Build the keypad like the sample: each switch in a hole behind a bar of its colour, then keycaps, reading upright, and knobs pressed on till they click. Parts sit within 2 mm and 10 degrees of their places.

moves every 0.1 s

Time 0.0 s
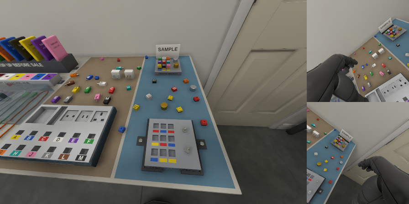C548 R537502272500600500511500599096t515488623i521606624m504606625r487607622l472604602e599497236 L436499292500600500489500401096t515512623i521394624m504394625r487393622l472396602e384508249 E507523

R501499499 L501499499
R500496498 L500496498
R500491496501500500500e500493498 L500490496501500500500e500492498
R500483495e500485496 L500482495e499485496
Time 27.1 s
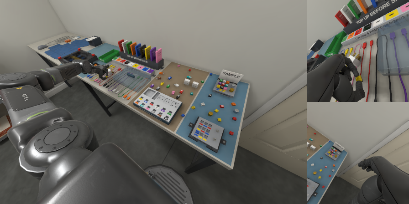C551 R581515281501600500561500579096t515488623i521606624m504606625r487607622l472604602e609513215 L401622411501599512489512401004t518467606i519441608m506456566r490458559l478460554e388556308 E537546

L534464474493503501500
L546467465491504501500e490496485
L555474459490505501500e492499487
L557481456490506501500
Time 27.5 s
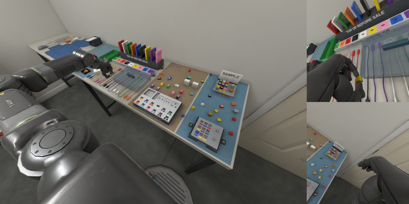C551 R581515281501600500561500579096t515488623i521606624m504606625r487607622l472604602e609514215 L419611398500600501483501401004t518467606i519441608m506456566r490458559l478460554e384554302 E537546

L558487455490506502500
L558490455491506502500
L559492455492506501500
L559494454493506501500
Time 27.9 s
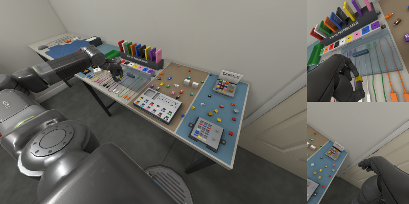C551 R581515282500600500561500579096t515488623i521606624m504606625r487607622l472604602e609514215 L441607379497600491476490404004t518467606i519441608m506456566r490458559l478460554e383553301 E537546

L559496454494506501500
L559498454495507500500
L559499455497506500500
L558499454498506500500
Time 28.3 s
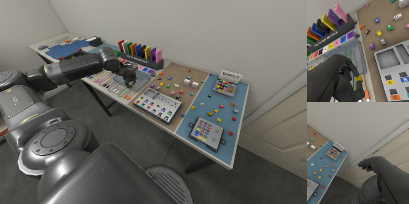C551 R581515282501600500561500579096t515488623i521606624m504606625r487607622l472604602e609514215 L461607363495599486469485406004t518467606i519441608m506456566r490458559l478460554e387554307 E537546

L558500454499506500500
L557501455499506500500
L559502454500506500500
L558503454501506499500e545510540
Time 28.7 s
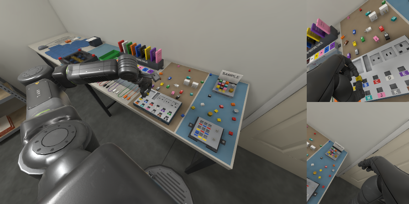C551 R581515282501600500561500579096t515488623i521606624m504606625r487607622l472604602e609514215 L487607343494599486460485409004t518467606i519441608m506456566r490458559l478460554e398558321 E537546

L558504453503506498500e553509540
L557503453504506498500e563510539
L557505452504506498500e573514537
L556507453505505497500e581516530
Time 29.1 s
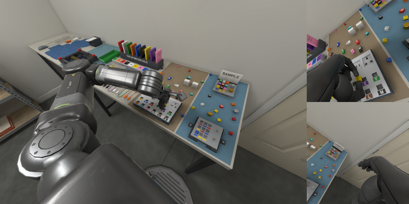C551 R581515282501600500561500579096t515488623i521606624m504606625r487607622l472604602e609513215 L507609327495600492453490412004t518467606i519441608m506456566r490458559l478460554e423563336 E537546

L557508453506505496500e587517522
L556508453507506495500e590518511
L556510452508506495500e592518501
L554512453508506495500e589507493
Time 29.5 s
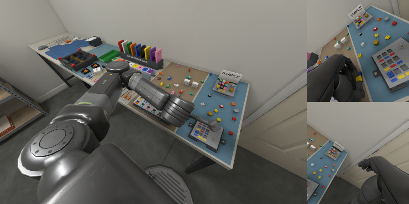C551 R581515282500600500561500579096t515488623i521606624m504606625r487607622l472604602e609513215 L529613308501600501447502415004t518467606i519441608m506456566r490458559l478460554e458569341 E537546

L547514459507505495500e578494487
L538515467507504495500e563491485
L525515478505503496500e540498487
L514515487
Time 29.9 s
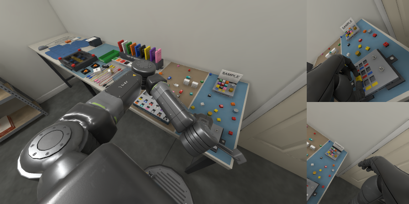C551 R581515281500600500561500579096t515488623i521606624m504606625r487607622l472604602e608513216 L546620295507599511442513419004t518467606i519441608m506456566r490458559l478460554e484568336 E537546

L505513494501501499500
L501509498
L499505500
hold
